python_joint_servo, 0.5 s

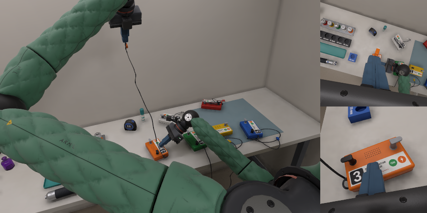R joints 28 -9 -23 81 50 -83 122, 796 231 43, 1 80 -60, 100 -1 0, 0. L joints 108 54 -77 104 82 -99 -128, 798 327 616, 46 7 -88, 8 -100 -3, 0. Torso joints 737. Camera -66 406 845, 82 -18 -54, -26 -96 -8
right.servo_j([0.497, -0.158, -0.399, 1.414, 0.866, -1.450, 2.125])
right.gripper.move(0.000)
left.servo_j([1.878, 0.939, -1.346, 1.807, 1.438, -1.723, -2.240])
left.gripper.move(0.000)
torso.move(0.737)

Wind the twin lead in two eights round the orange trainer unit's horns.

right.servo_j([0.496, -0.157, -0.404, 1.405, 0.859, -1.448, 2.122])
left.servo_j([1.854, 0.824, -1.379, 1.574, 1.376, -1.654, -2.354])
